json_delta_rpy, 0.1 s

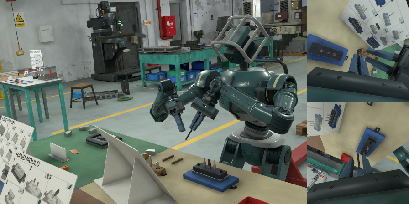R 469 -44 233, 12 50 -86, -79 -47 -39, 24. L 444 3 241, 50 -32 -81, 13 -89 43, 5. Base. Camera 1513 945 703, -65 -72 -23, -73 68 -9

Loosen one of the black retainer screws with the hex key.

{"right": {"position": {"x": -3.1, "y": -10.0, "z": 2.3}, "rotation": {"roll": -1.2, "pitch": -4.0, "yaw": 5.3}, "grip": 0.26}, "left": {"position": {"x": -2.3, "y": 1.2, "z": 2.5}, "rotation": {"roll": 5.2, "pitch": -1.7, "yaw": -8.4}, "grip": 0.00}}
